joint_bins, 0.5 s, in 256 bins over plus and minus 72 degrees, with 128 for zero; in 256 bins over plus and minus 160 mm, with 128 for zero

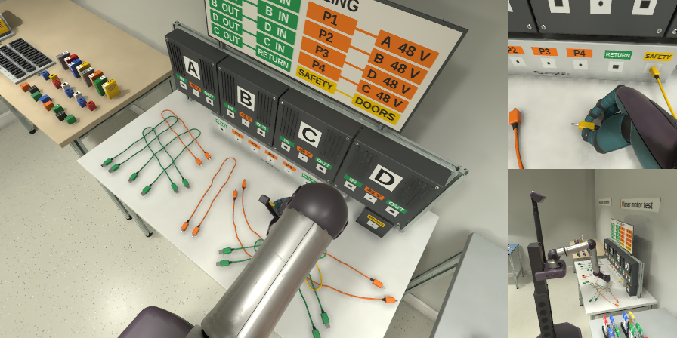R joints 1 78 12 91 -15 -35 38, 607 171 813, 13 56 -82, 97 -24 0, 0, tips 16 35 124, 19 56 126, 7 44 68, -10 40 60, -21 39 54. Torso joints 826. Base. Camera 157 -41 1760, 46 32 -83, 60 -80 3

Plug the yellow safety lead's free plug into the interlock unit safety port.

128 121 128 134 130 129 128 0 129 127 129 128 129 128 128 128 124 127 129 125 127 129 126 128 128 128 128
